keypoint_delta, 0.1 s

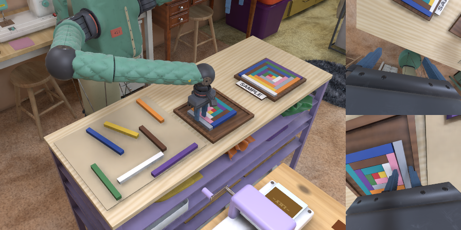R 114 945 1030, 0 100 0, -77 0 -64, 29. L 295 693 1533, 0 100 0, -64 0 -77, 110. Camera 983, 0 67 74, 100 0 0

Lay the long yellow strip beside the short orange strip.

R499495500500500500500500500 L500500500500500501500500501
